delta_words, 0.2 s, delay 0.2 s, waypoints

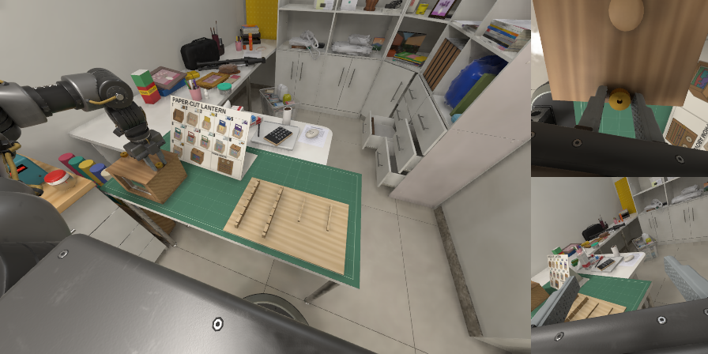R 530 259 131, -27 7 96, 96 15 26, 110. L -411 484 480, 0 100 0, 50 0 87, 33. Base. Head 18 49. Camera 642, 0 76 65, 100 0 0

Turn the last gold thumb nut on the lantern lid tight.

R right 1 L right 0 ccw 51 B500500500 E500500
